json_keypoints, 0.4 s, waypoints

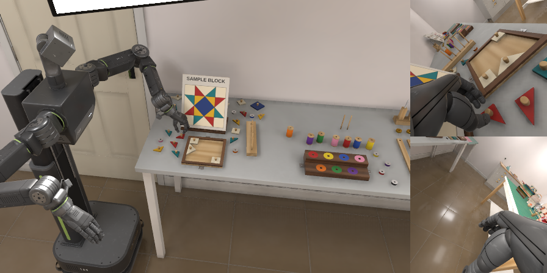R 356 -522 220, 0 0 -100, 98 -21 0, 81, tips 13 -10 103, 18 89 104, 3 90 105, -11 90 102, -24 88 86. L 496 234 42, 0 0 -100, -100 0 0, 17, tips 13 -25 105, 20 -54 105, 6 -54 106, -8 -33 55, -18 -33 50. Base. Camera 845 -1132 1200, -12 75 -65, 99 15 -1
{"right": {"points": [356.4, -522.2, 339.6, 307.0, -511.7, 219.7, 405.4, -532.4, 219.6], "thumb": [12.6, -10.4, 103.3], "index": [17.7, 89.0, 104.3], "middle": [3.3, 89.6, 105.3], "ring": [-10.5, 89.9, 102.2], "little": [-23.7, 87.9, 85.7]}, "left": {"points": [496.6, 234.1, 162.0, 477.9, 234.2, 42.1, 514.5, 234.4, 41.9], "thumb": [12.7, -24.5, 104.6], "index": [19.8, -53.8, 105.2], "middle": [5.6, -53.7, 105.6], "ring": [-8.0, -33.4, 55.0], "little": [-18.0, -33.0, 49.8]}, "base": [0.0, 0.0, 0.000]}

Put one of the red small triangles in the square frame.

{"right": {"points": [356.5, -522.0, 339.6, 307.1, -511.6, 219.7, 405.5, -532.3, 219.6], "thumb": [12.5, -10.3, 103.3]}, "left": {"points": [495.5, 234.2, 141.2, 477.9, 234.0, 21.1, 514.6, 234.2, 21.3], "thumb": [12.0, -25.1, 104.6], "index": [19.7, -53.0, 105.3], "ring": [-8.0, -33.4, 55.1], "little": [-17.9, -33.1, 49.0]}, "base": [0.0, 0.1, 0.000]}
